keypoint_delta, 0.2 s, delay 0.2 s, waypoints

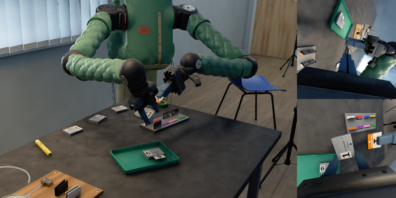R 25 493 1216, 33 87 37, 57 -49 65, 49. L 60 449 1300, -60 50 -63, -34 -87 -36, 2. Camera 615, 1 33 94, 100 -3 0

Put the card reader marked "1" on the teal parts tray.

R501499497505495507495504493 L486509487504506502501498499
